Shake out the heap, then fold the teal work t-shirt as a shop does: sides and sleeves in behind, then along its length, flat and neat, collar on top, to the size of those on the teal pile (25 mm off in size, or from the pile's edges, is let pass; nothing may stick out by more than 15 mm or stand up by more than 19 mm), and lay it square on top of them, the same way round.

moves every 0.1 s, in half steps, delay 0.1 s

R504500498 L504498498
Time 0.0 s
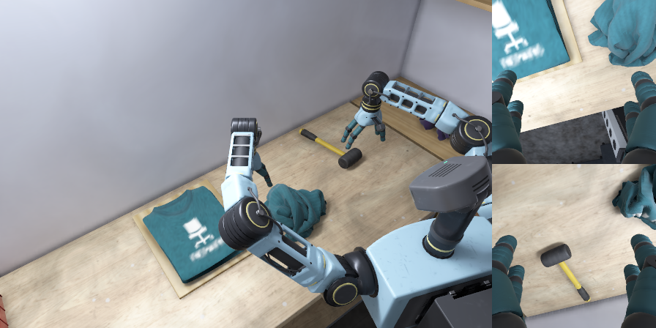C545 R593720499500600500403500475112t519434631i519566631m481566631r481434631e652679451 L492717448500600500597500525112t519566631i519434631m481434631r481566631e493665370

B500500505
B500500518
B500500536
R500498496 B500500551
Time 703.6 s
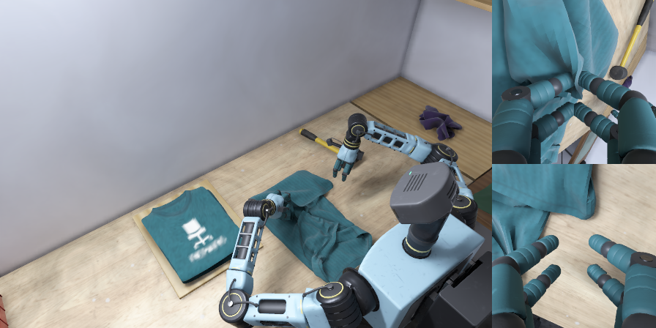C545 R581765501485598490551516585030t518477631i519523631m481523631r481477631e658734483 L524771471547562562519424562000t519509629i519494628m481495627r481505627e485752362

L493498510 B492500500
L491498513 B491500500
L487498519 B490500500
R500500500 L484500523 B488500500
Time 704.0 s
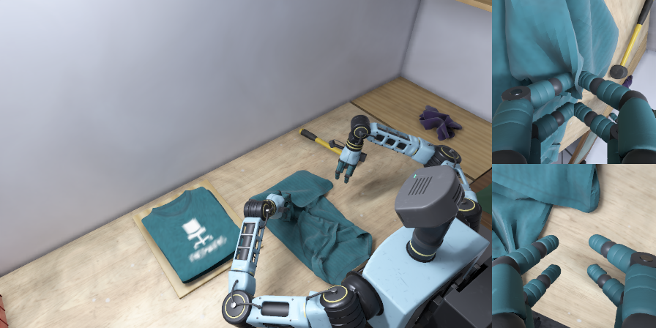C545 R583765498485598490551516585030t518477631i519523631m481523631r481477631e660734480 L524771470547562562519424561000t519509629i519494628m481495627r481505627e487752361

L483500525 B487500500
L481498526 B486500500
L479498527 B485500500
L478498530500500500500 B484500500
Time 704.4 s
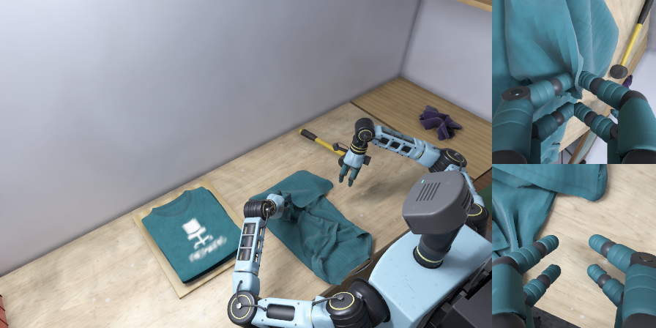C545 R586765494485598490551516585030t518477631i519523631m481523631r481477631e663734476 L524771470548562562519424562000t519509629i519494628m481495627r481505627e490752361

L477498532 B484500500
L476498533 B483500500
L476500533 B483500500
L477498532 B483500500
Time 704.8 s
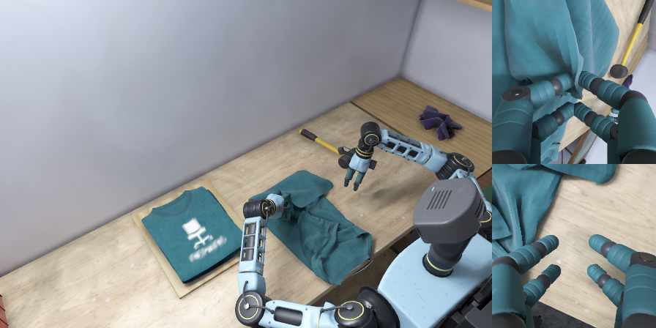C545 R590766488485598490551516585030t518477631i519523631m481523631r481477631e666734470 L524771470548562562519424562000t519509629i519494628m481495627r481505627e496751361

L477498531 B484500500
L477498532 B484500500
L478500530 B484500500
L478498530 B485500499
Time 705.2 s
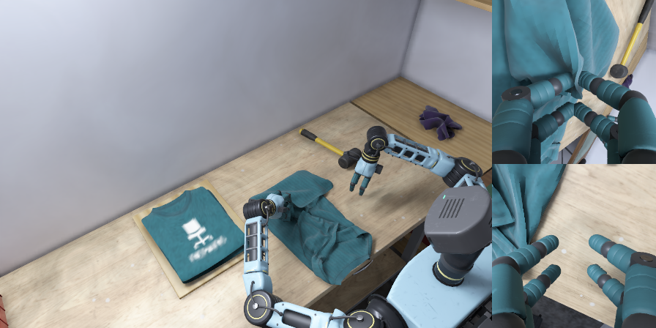C545 R594765482485598490551516585030t518477631i519523631m481523631r481477631e670734464 L524771470548562562519424562000t519509629i519494628m481495627r481505627e502750361

L481498526 B487500499
L482498524 B488500500
L483500521 B489500500
L486500517 B490500500
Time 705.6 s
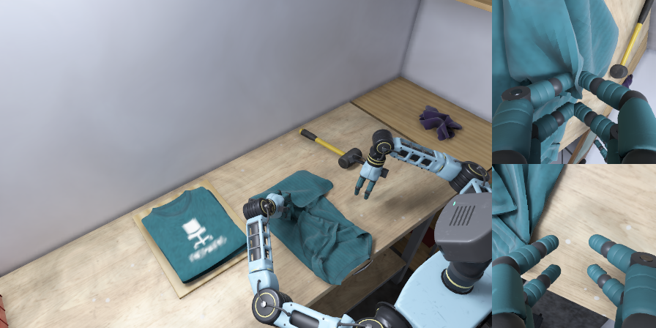C545 R597765478485598490551516585030t518477631i519523631m481523631r481477631e674734459 L524771471548562562519424562000t519509629i519494628m481495627r481505627e507748361

L489498514 B492500500
L492498512 B494500500
L493498508 B496500500
L495500504
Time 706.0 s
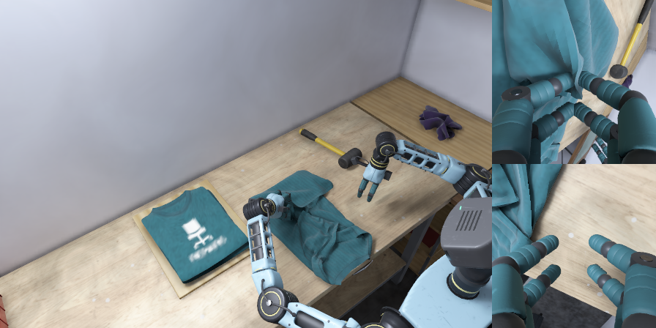C545 R599765475485598490551516584030t518477631i519523631m481523631r481477631e676734456 L524771471548562562519424562000t519509629i519494628m481495627r481505627e511747362

L498498501
hold
hold
hold
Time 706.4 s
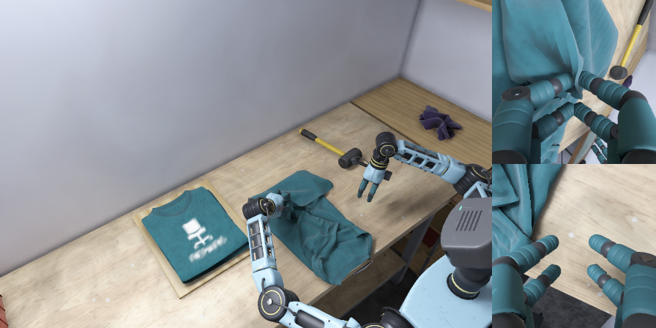C545 R599765475485598490551516585030t518477631i519523631m481523631r481477631e676734456 L524771471548562562519424562000t519509629i519494628m481495627r481505627e512747362

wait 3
R498500492502496499500
R494500483502490499500t500499500i500501500m500501500
R487502466504482498500
R483504453505474496500r500499500
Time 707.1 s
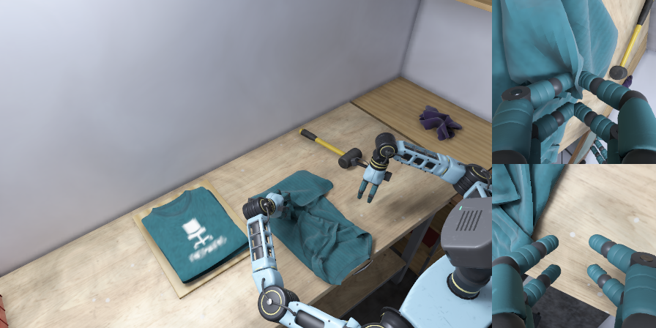C545 R598766473486599490548515586030t518477631i519523631m481523631r481477631e676734456 L524771471548562562519424562000t519509629i519494628m481495627r481505627e512747362

R479506444506468495500
R477506440508464494500i500501500m500501500
R476506438508462494500
R477506440506464495500t500499500r500499500e467496504
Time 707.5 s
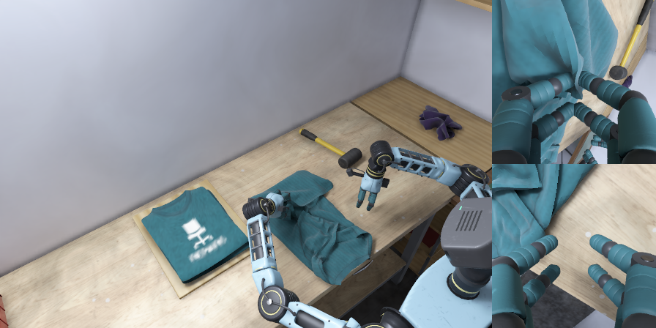C545 R595767465491599492532510594032t518476631i519524631m481524631r481476631e673735457 L524771471548562562519424562000t519509629i519494628m481495627r481505627e512747362

R477504440506464495500e467492504
R477504440506464495500i500501500m500501500e467488504
R476504438506464495500e462484504
R477506440506464495500r500499500e464484503
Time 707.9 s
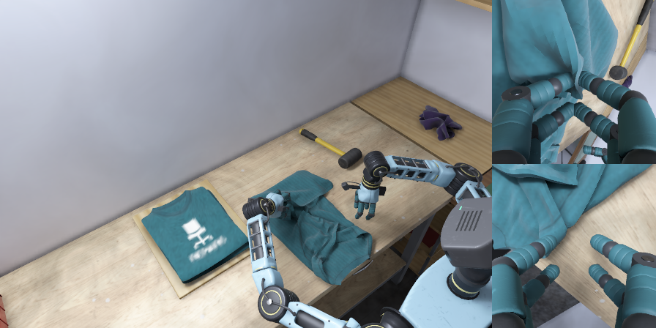C545 R591768455495600495512505599033t518475632i519525631m481525631r481476631e667734457 L524771471548562562519424562000t519509629i519494628m481495627r481505627e512747362

R477506440507464497500e459486501
R478506442507466497500e463482501
R482504451505472497500e470484501
R489502466503480497500e478482501
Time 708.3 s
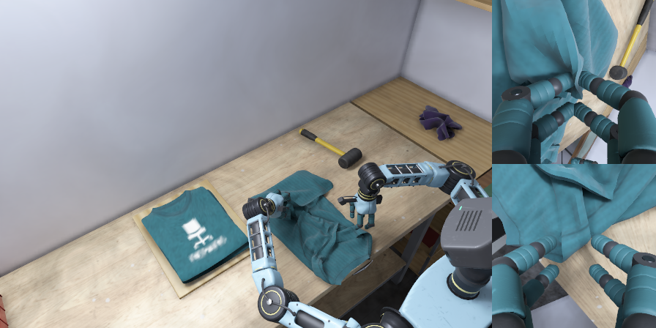C545 R586769445499600499492501600034t518475632i519525631m481525631r481475632e662731458 L524771471548562562519424562000t519509629i519494628m481495627r481505627e512747362

R495500480501488497500e485486500
hold
hold
hold
